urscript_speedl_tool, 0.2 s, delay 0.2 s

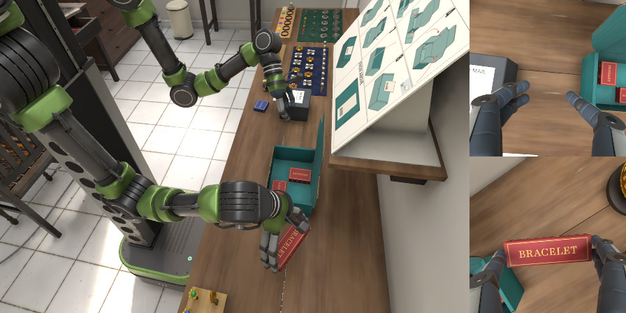R 70 658 286, 25 95 -18, -65 2 -76, 126, tips 0 -74 146, 12 73 146, -12 73 146. L 128 649 755, 36 93 -8, -23 0 -97, 56, tips 0 37 145, 12 -36 147, -12 -36 146. Base. Camera 1581, -7 76 65, 100 9 0

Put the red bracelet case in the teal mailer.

speedl(in_tool([-0.063, -0.214, -0.021, 0.15, -0.05, -0.64]), a=5) # right
rq_move(23) # right
set_thumb([0.000, 0.000, 0.000]) # right
set_index([0.000, 0.000, 0.000]) # right
set_middle([0.000, 0.000, 0.000]) # right
speedl(in_tool([0.000, 0.000, 0.000, 0.00, 0.00, 0.00]), a=5) # left
rq_move(143) # left
set_thumb([0.000, 0.000, 0.000]) # left
set_index([0.000, 0.000, 0.000]) # left
set_middle([0.000, 0.000, 0.000]) # left
set_base([0.000, 0.000, 0.00])
